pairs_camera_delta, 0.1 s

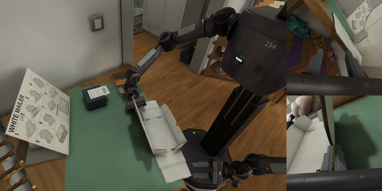R -9 129 885, 34 83 -44, -93 35 -4, 3. L 244 353 759, -100 3 5, -4 -99 -12, 44. Base. Camera 1529, 6 -71 -70

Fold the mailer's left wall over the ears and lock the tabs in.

R: position x=+0 y=+1 z=+3 rotation rx=-0.1 ry=-0.1 rz=+0.2 grip=-3 | L: position x=-28 y=+23 z=+5 rotation rx=+2.5 ry=-4.5 rz=+0.4 | base forward=+0 left=+0 turn_left=+0.0
